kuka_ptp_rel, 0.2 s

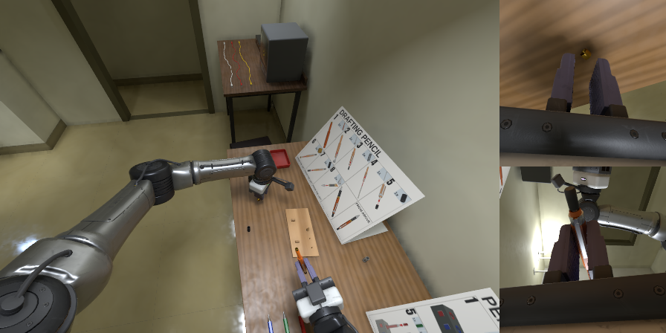R joints 30 32 -70 123 0 -33 25, 408 42 176, 55 80 -25, -83 49 -26, 12. L joints 50 42 -63 80 62 -83 -45, 562 311 57, 0 0 -100, -98 -20 0, 20. Torso joints 387. Base. Camera 216 51 751, 46 43 -78, 68 -74 0

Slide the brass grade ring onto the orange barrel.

R: GRIP(0.0)
L: PTP_REL {A1 -1.10, A2 -0.92, A3 1.94, A4 -0.91, A5 -1.29, A6 -0.63, A7 12.92}
